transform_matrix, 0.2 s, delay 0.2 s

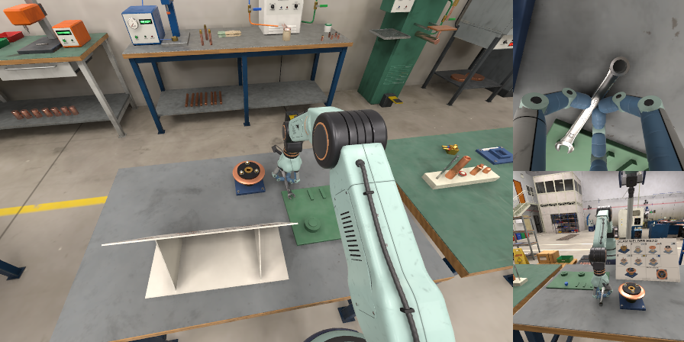R 609 -43 867, 0 0 -100, -2 -100 0, 8, tips 0 -19 133, 7 5 133, -7 4 132. Base. Camera 49 195 1551, 67 -13 -73, -18 -98 0
matrix: 1.000 -0.015 0.000 0.609 -0.015 -1.000 -0.003 -0.043 0.000 0.003 -1.000 0.867; gripper: 0.008; thumb: 0.000 -0.019 0.133; index: 0.007 0.005 0.133; middle: -0.007 0.004 0.132
base: 0.000 0.000 0.000

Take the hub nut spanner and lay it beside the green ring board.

matrix: 1.000 -0.015 0.001 0.609 -0.015 -1.000 -0.004 -0.043 0.001 0.004 -1.000 0.867; gripper: 0.032; thumb: 0.000 -0.025 0.134; index: 0.021 0.012 0.133; middle: -0.022 0.012 0.132
